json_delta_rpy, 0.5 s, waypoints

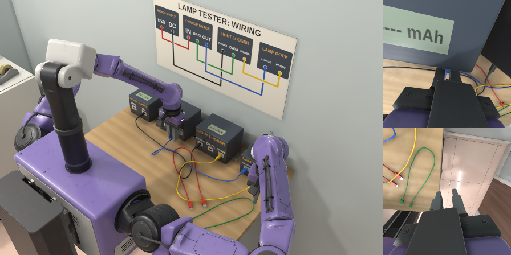R 404 -360 156, 0 0 -100, 30 -96 0, 26. L 546 120 48, 2 0 -100, 0 -100 0, 15. Base. Camera -326 -681 1104, 59 48 -65, 63 -78 0

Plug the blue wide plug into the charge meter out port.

{"left": {"position": {"x": 16.4, "y": -1.9, "z": -0.6}, "rotation": {"roll": -0.3, "pitch": 0.4, "yaw": 0.0}, "grip": 0.09}, "base": {"forward": 0.1, "left": 0.0, "turn_left": 0.0}}
